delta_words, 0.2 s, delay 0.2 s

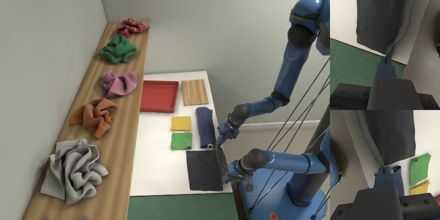R 204 1012 814, -45 89 -10, -89 -45 1, 2. L 200 1011 596, -45 89 13, 89 45 -1, 2. Base. Camera 1855, -5 68 73, 100 8 0

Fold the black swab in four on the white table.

R left 33 up 5 away 2 tipright 10 close 2 L left 33 up 4 away 3 tipright 10 close 2 B500500500
